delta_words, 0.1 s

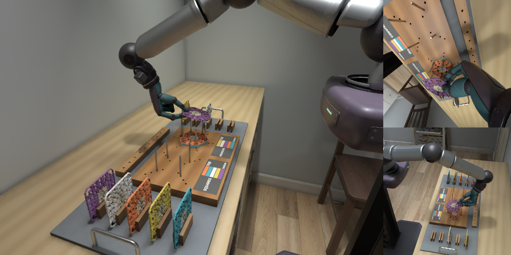R -24 278 714, 92 36 15, -35 93 -3, 0, tips 15 40 124, 23 55 125, 7 55 125, -10 43 56, -22 42 51. Base. Camera 421, 0 43 90, 100 0 0

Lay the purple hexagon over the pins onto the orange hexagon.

R left 12 down 15 near 10 ccw 1 tipright 6t501517493i498492497m498492496r500500500l500500500 B500500500
